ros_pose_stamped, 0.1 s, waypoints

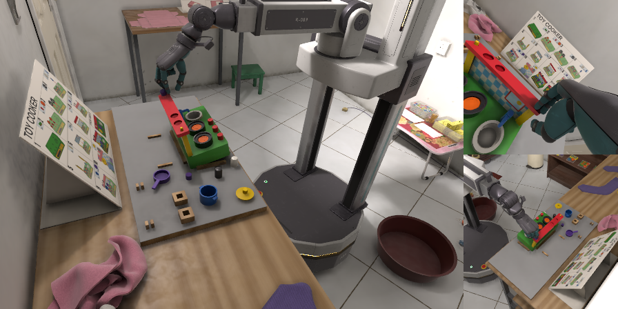R 666 -141 1014, 0 0 -100, 99 -11 1, 19, tips 15 31 122, 23 65 123, 6 64 122, -9 31 76, -18 31 68. Base. Camera 1079 712 1473, -49 -62 -61, -81 59 4
pose: {position: {x: 0.6661, y: -0.1411, z: 1.0141}, orientation: {x: 0.744, y: 0.668, z: 0.001, w: 0.002}}
gripper: {position: 0.0188}
thumb: {thumb_x: 0.0148, thumb_y: 0.0308, thumb_z: 0.1221}
index: {index_x: 0.0234, index_y: 0.0650, index_z: 0.1227}
middle: {middle_x: 0.0060, middle_y: 0.0642, middle_z: 0.1220}
ring: {ring_x: -0.0087, ring_y: 0.0310, ring_z: 0.0760}
little: {little_x: -0.0181, little_y: 0.0309, little_z: 0.0682}
base: {forward: 0.0000, left: 0.0000, turn_left: 0.000}

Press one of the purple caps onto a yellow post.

pose: {position: {x: 0.6661, y: -0.1411, z: 1.0142}, orientation: {x: 0.747, y: 0.664, z: 0.000, w: 0.003}}
gripper: {position: 0.0222}
thumb: {thumb_x: 0.0148, thumb_y: 0.0301, thumb_z: 0.1223}
index: {index_x: 0.0232, index_y: 0.0659, index_z: 0.1225}
middle: {middle_x: 0.0060, middle_y: 0.0698, middle_z: 0.1225}
ring: {ring_x: -0.0087, ring_y: 0.0310, ring_z: 0.0780}
little: {little_x: -0.0183, little_y: 0.0324, little_z: 0.0706}
base: {forward: 0.0006, left: 0.0005, turn_left: 0.000}
